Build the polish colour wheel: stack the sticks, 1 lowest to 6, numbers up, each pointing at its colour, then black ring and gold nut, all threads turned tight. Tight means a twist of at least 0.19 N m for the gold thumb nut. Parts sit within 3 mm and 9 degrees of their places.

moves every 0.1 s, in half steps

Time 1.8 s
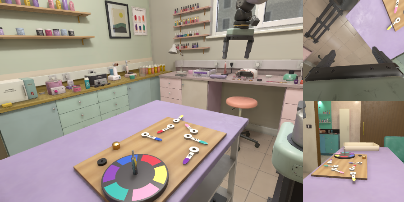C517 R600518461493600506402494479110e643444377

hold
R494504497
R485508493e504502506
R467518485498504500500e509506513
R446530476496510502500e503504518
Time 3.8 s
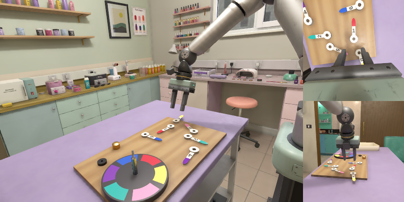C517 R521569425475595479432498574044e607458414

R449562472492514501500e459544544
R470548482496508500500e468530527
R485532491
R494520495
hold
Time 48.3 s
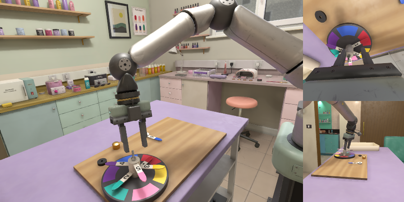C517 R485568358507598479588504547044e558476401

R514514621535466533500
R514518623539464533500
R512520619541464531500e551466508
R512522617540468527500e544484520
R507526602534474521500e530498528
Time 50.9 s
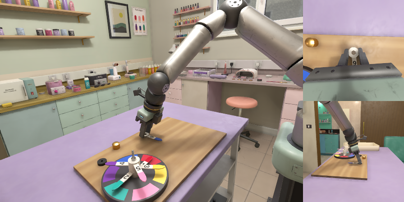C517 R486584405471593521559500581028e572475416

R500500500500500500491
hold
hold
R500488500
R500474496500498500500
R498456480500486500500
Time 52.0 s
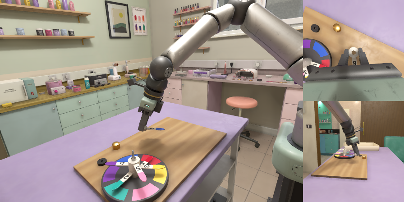C517 R486571394465593508522500597028e580473420

R496484454500430500500
R498486452500430500500
R498486452500432500500
R496486452500432500500
R496488452500430500500
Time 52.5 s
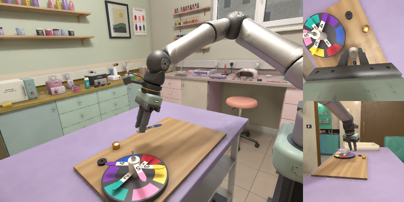C517 R485566380469593483452500588028e580486430

R498488452500430500500
R498488452500430500500
R498488452500430500500e456556504
R498488452500432500500e453552496
R498490454500432500500e452526480
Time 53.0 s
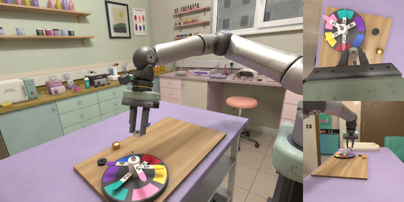C517 R484563368484593468411500545028e570501432

R500490454500430500500e451508468
R500488454500430500500e449508464
R498488454500434500500e448500456
R498490452500438500500e450500452
R498492452500446502500
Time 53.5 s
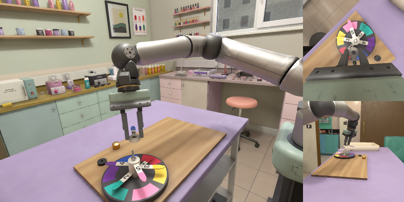C517 R484559354509593465403501476028e556502422

R498496454500460502500
R499504464500478500500
R498510478
R499508492
hold
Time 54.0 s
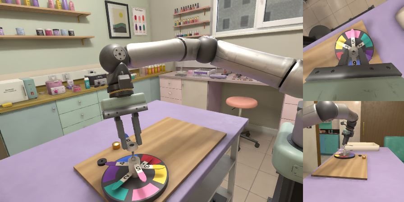C517 R484560346515593467409500458028e550504416

hold
hold
R500508500e500494498
R500518500e500492496
R500526500e500492496
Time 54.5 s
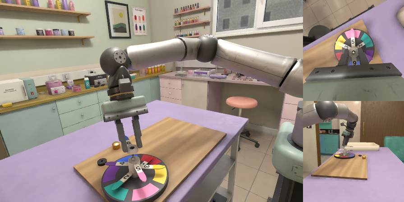C517 R484563346515593467409500458028e550503415

R500532502e500496498
R500528500e498504500
R500522500e496512502
R500516500
R500510500
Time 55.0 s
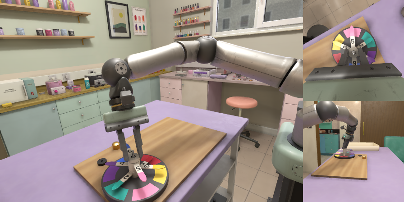C517 R484569346515593467409500458028e549505416

hold
hold
R500502502500500500516
hold
R500502500
hold
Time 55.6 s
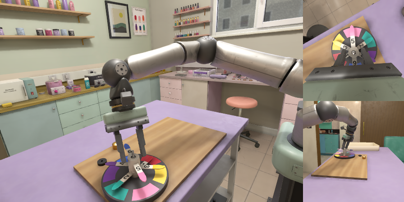C517 R484569346515593467409500458044e549505416

R500494500
R500484500
R493470507502496504500
R477456516505490510500
R462460525510482519500
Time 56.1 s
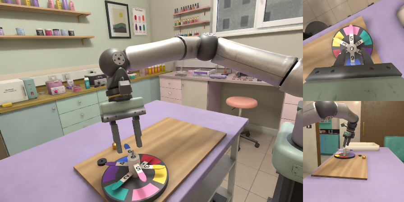C517 R480562348512595470412496453044e550502415

R451480534517468531500
R445500539521458536500
R445514541525456538500
R447524539529456538500
R449532534531456536500
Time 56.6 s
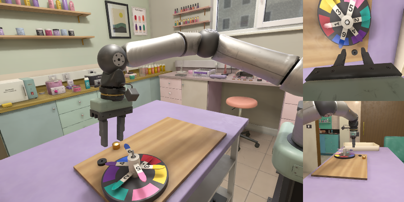C517 R466564359486599493441485421044e550499413

R452540528533458531500
R460546521534460527500
R467548515530466524500
R475548510521476516500
R481542508513486509500
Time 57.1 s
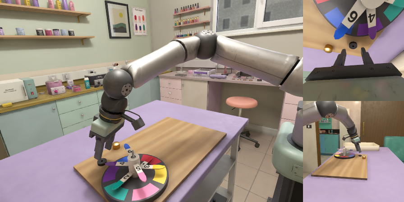C517 R456576364466594509469498405044e547500410

R488530505
R494516502
hold
R500502500
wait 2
R498506500
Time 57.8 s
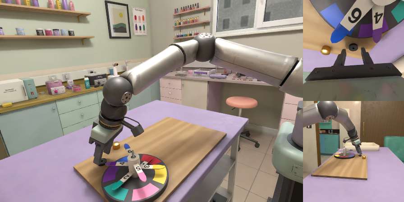C517 R455580364464593511471500404044e546502410

R496512500
R496516502
R496514502
R496510500
hold
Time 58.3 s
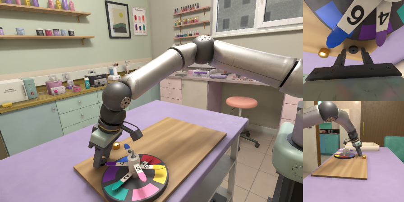C517 R454584364464593511471500404044e545504410

R498502500
R500500502500500500479
R500500500
hold
R500500500500500500491
hold
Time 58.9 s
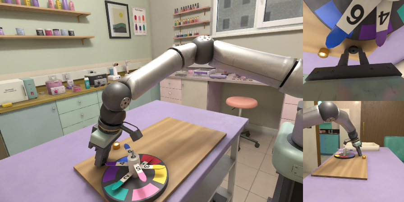C517 R454584365465593511471500404028e545505410

hold
hold
R500488500
R502474498
R513454491
R531438481500496500500
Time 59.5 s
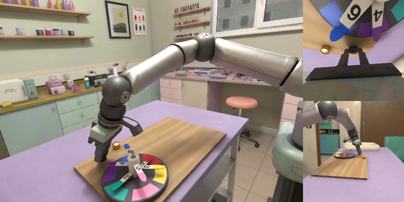C517 R455578364464593510471500404028e546501410

R553432467502492500500
R571434456500490500500
R580444449500490500500e539452511
R582454451500490498500
R571468458500492498500
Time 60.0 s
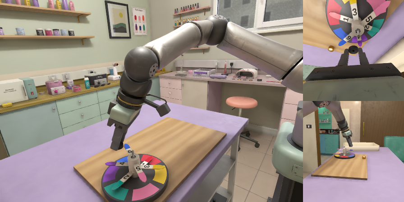C517 R474562352463593508479500402028e556487412

R557480465500494498500
R536496477
R517506489
R506506496
hold
